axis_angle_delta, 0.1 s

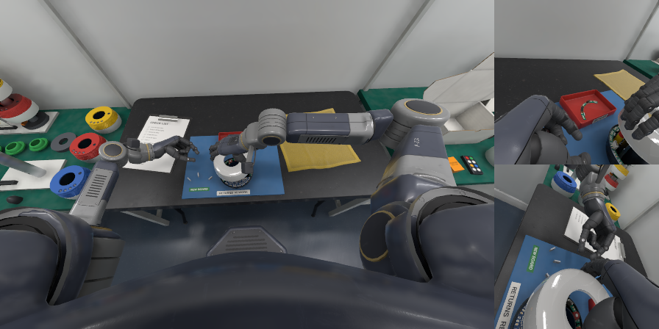R 376 39 861, -2 1 -100, 36 93 0, 96, tips 16 -22 118, 22 114 119, 5 115 119, -12 114 118, -27 107 100. L 430 183 835, -25 -78 -57, -95 31 -1, 8, tips 15 -31 125, 16 -64 126, 7 -43 74, -10 -40 66, -21 -39 59. Base. Head -3 62. Camera 98 -2 1370, 47 -2 -88, -5 -100 0

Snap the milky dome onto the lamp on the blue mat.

right position: -0.1 -0.5 -0.8; rotation: 1.00 0.01 0.00 1.0; thumb: 0.0 4.5 0.7; index: -0.3 -2.8 0.6; middle: 0.1 -1.8 0.3; ring: 0.2 -0.6 0.2; little: -0.1 0.2 -0.2
left position: 0.0 0.0 0.0; gripper: 0.8; thumb: 0.0 0.0 0.0; index: 0.0 0.0 0.0; middle: 0.0 0.0 0.0; ring: 0.0 0.0 -0.1; little: 0.0 0.0 0.0
head: 0.0 -0.1
